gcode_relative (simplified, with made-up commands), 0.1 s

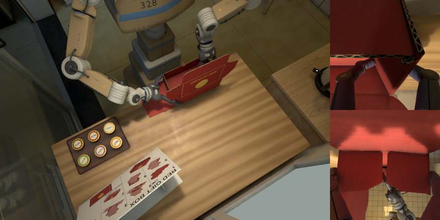R 401 -113 840, 1 85 -53, -100 1 1, 126, tips 0 -88 137, 0 85 139. L 418 103 832, 52 -4 -86, 2 100 -3, 35, tips 0 27 145, 0 -25 145. Base. Camera 801 -361 1808, -31 16 -94, 48 88 -1

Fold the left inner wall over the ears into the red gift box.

T2 G91 G1 X0.1 Y1.5 Z-0.2 A0.0 B0.0 C0.0 S19.4
T2 M100 (thumb) 0.0 -2.2 -0.3
T2 M100 (index) 0.0 2.1 -0.1
